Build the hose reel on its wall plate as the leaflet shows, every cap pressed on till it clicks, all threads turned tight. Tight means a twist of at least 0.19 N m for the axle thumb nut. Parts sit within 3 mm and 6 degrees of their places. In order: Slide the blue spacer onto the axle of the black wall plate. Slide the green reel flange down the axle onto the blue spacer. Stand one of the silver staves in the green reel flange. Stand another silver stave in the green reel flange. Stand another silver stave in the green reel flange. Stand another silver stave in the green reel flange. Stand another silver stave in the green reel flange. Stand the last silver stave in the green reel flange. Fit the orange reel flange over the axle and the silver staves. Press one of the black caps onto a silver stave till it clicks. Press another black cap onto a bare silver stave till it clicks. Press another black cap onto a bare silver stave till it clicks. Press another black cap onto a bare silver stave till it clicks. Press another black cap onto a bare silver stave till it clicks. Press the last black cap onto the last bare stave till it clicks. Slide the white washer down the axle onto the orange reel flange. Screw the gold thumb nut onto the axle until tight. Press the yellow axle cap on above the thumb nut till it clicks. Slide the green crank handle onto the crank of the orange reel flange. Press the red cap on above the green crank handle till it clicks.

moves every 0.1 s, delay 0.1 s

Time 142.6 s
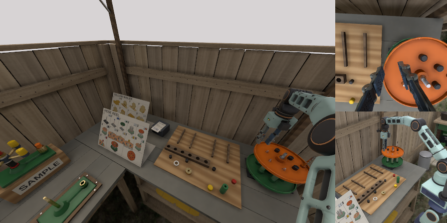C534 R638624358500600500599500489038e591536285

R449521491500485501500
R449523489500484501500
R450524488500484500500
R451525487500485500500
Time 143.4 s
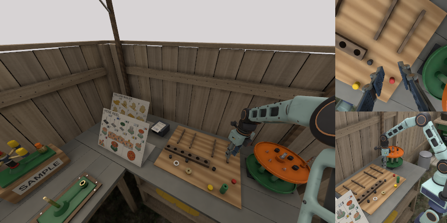C534 R594644349500600500593500536038e575522279

R461535489500485500500
R472535492500487501500
R483530495500490501500
R494517498500495500500
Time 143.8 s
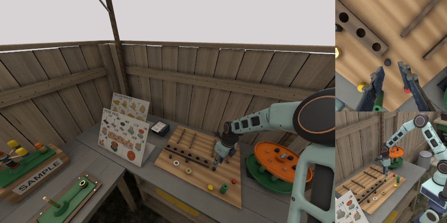C534 R578658344500600500584500555038e572524283

R498506500
R500500500
hold
hold
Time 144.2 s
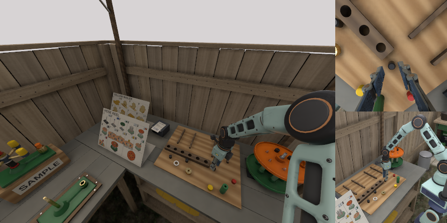C534 R576663344500600500581500559038e572526285

hold
R500504500
R501510500
R501516501
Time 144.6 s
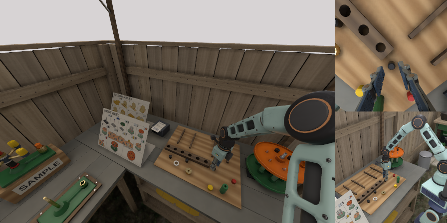C534 R576664344500600500581500559038e572526286

R501518501
R500513500
hold
hold
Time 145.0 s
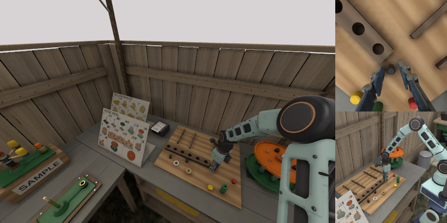C534 R576670344500600500581500559038e573530289

R500500500500500500462
R500500500
hold
hold
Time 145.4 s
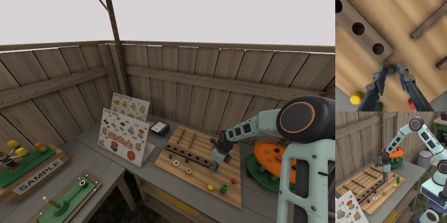C534 R576670344500600500581500559023e573530289

hold
hold
hold
hold
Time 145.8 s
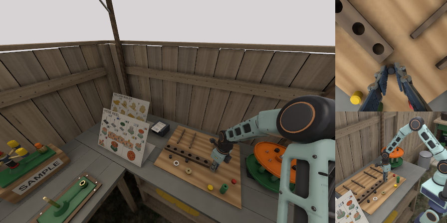C534 R576670344500600500581500559020e573530289

R506488498500504500500
R514474497500508500500
R524464494500512501500
R530460492500516501500
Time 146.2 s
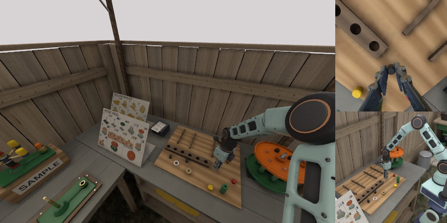C534 R580663343500600500585500552020e573527286

R534459491500517500500
R535459491500517500500
R537461491499517500500
R539462491499517500500
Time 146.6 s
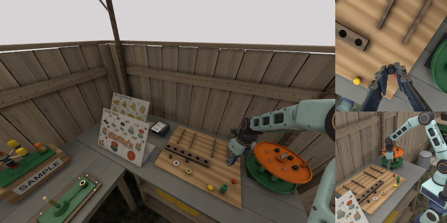C534 R595645339500600501596500529020e575519275

R540464491500517500500
R543467490500517500500
R545473488500517500500
R549477488500517500500
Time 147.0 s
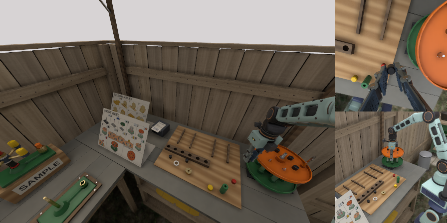C534 R613630335500600501600500504020e576515268

R551484488500517500500
R552492488500517500500
R552498488500517499500
R552502487500517499500
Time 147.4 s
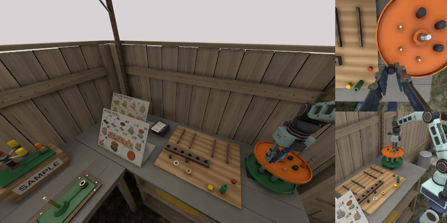C534 R635624330499600500597501478020e583517266

R543506490500514499500
R531509493500510499500
R516507496500506499500
hold
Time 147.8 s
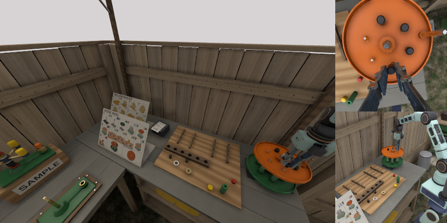C534 R651627326500600500592500460020e591523268

hold
hold
R499503499499500500500
R499506498
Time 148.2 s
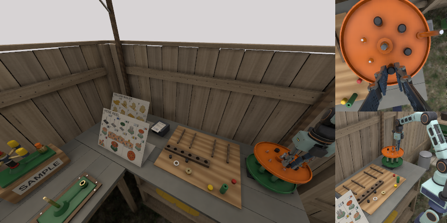C534 R652627326501600500591499459020e592524268

R499513499
R499518500
R500518500
R500515500
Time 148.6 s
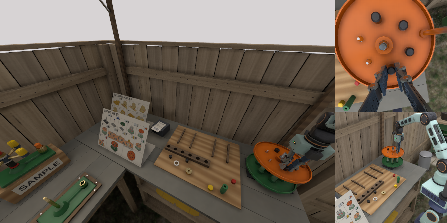C534 R651633325501600499591499459020e592525270

R500515500
R499520500
R499520500
R499519500
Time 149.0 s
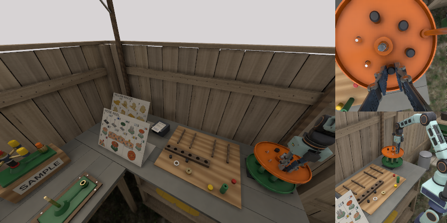C534 R652635326502600501591499459020e594526271

hold
hold
R499508500
R499501500498499501515
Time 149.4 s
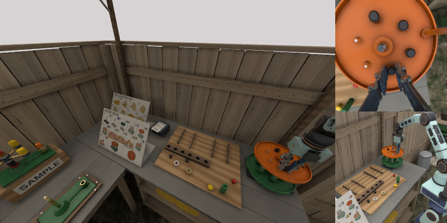C534 R652635326502600501591499459019e594526271

R499499500
hold
hold
hold
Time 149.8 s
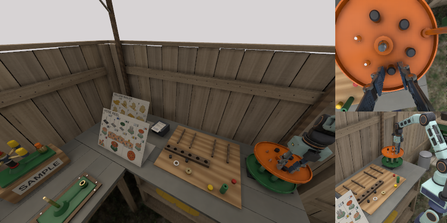C534 R651635325501600499591499459035e593526270

hold
R498485500
R494471501
R480468506501500500503
R466474510
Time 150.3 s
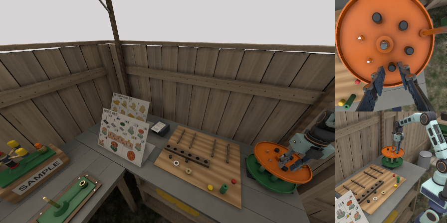C534 R650629325501600499591499459035e591524269

R455487513
R450499514499500501500
R449508515
R450512514
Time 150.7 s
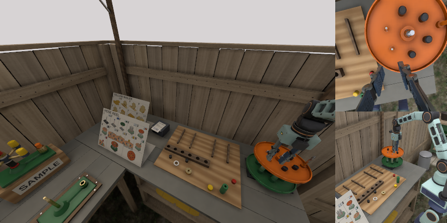C534 R632622330501600499591499459038e581517267

R450514514
R450515514
R450516514
R450516514
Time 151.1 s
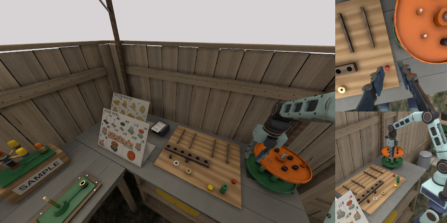C534 R611628337501600499591499459038e573515269

R450515514
R450515514
R450516514501500501500
R450516514
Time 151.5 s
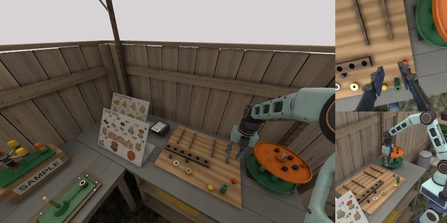C534 R589634343501600499591499459038e566515273

R450515514
R450515514
R451516514
R450516514
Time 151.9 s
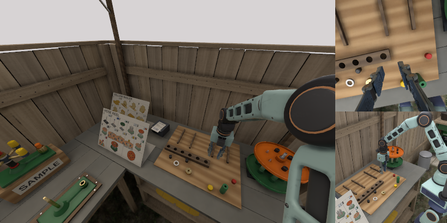C534 R568641348500600499591499459038e559517279

R451515514
R451515514
R450516514
R450515515
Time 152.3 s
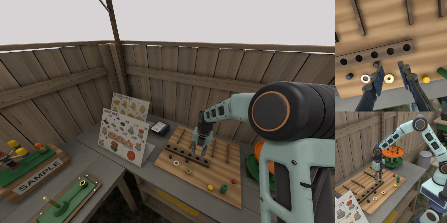C534 R546648354501600499591499459038e550522286

R450515514
R451516514
R451518514
R453518513
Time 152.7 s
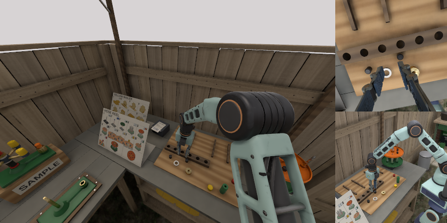C534 R524655361501600499591499459038e540529294

R462517510501500501500
R474515507
R487509504
R496503501500500501500
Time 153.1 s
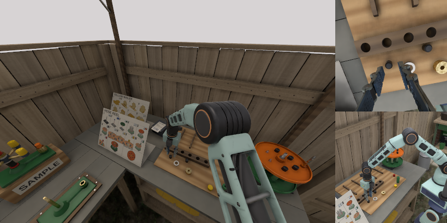C534 R508662365501600500591499459038e531537299

R500500500
hold
hold
R502504501
